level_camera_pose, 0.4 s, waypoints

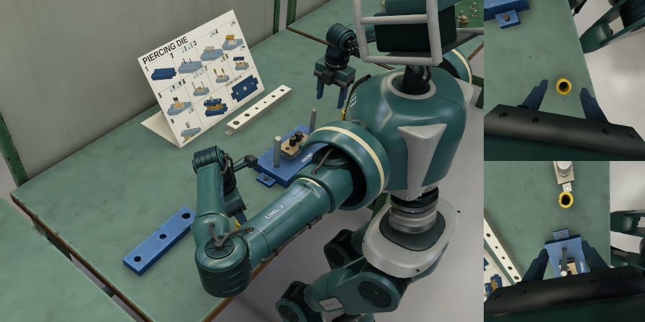R 268 865 1208, -1 100 0, 75 1 -66, 64. L -2 917 797, 32 94 11, 33 0 -95, 63. Base. Camera 1834, 0 68 73, 100 0 0
R567716552499600500575501434064 L500729449532594511533500405063 B500500500

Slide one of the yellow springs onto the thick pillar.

R585729564500600500575500434064 L499729449
